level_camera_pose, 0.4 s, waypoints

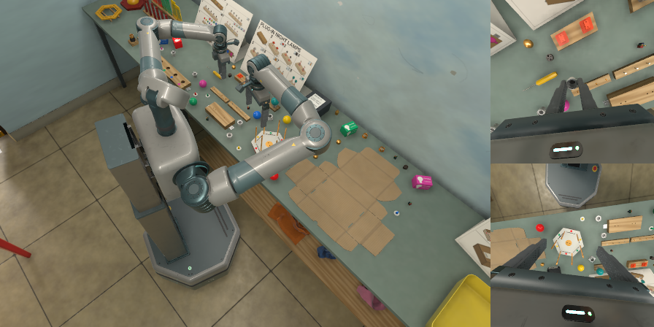R 55 1067 904, 0 100 0, -43 0 90, 128. L -117 1271 1356, 0 100 0, 41 0 -91, 29. Base. Camera 1364, 1 85 52, 100 -1 0
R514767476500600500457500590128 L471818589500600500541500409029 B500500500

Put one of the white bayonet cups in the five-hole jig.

L432816599500600500526500403000
